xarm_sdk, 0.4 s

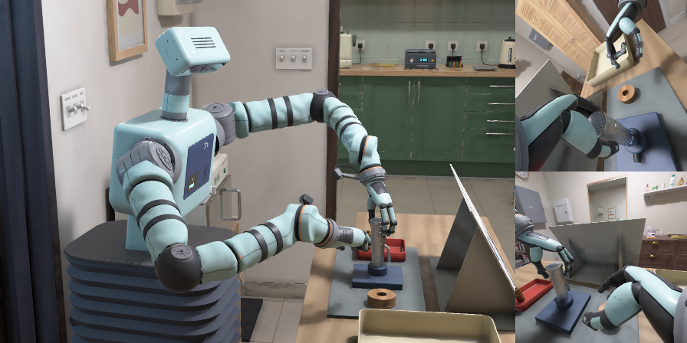R 505 -94 143, -3 77 -64, 100 8 5, 25, tips 13 13 104, 12 65 105, 5 37 62. L 546 55 142, 0 1 -100, -65 76 1, 38, tips 12 -14 104, 18 -65 106, 3 -64 105. Camera 727 -1705 729, -26 93 -24, 96 26 -1
right.set_servo_cartesian([505.4, -93.8, 143.2, 175.5, -49.9, 98.3])
right.set_gripper_position(266)
right.move_thumb(13.1, 13.3, 104.3)
right.move_index(12.5, 65.5, 105.3)
right.move_middle(5.1, 36.6, 62.0)
left.set_servo_cartesian([545.8, 55.3, 141.9, 179.6, 0.3, -139.3])
left.set_gripper_position(404)
left.move_thumb(11.9, -14.0, 104.4)
left.move_index(18.2, -65.4, 105.7)
left.move_middle(3.2, -64.5, 105.3)

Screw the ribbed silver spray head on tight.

right.set_servo_cartesian([505.6, -94.5, 142.7, 175.6, -50.0, 98.2])
right.set_gripper_position(268)
right.move_thumb(13.2, 14.0, 104.3)
right.move_index(12.5, 66.0, 105.2)
right.move_middle(4.8, 36.8, 61.4)
left.set_servo_cartesian([546.1, 53.8, 142.4, 179.7, 0.0, -91.2])
left.set_gripper_position(400)
left.move_thumb(12.9, -14.0, 104.4)
left.move_index(18.2, -64.4, 105.7)
left.move_middle(3.2, -64.6, 105.3)
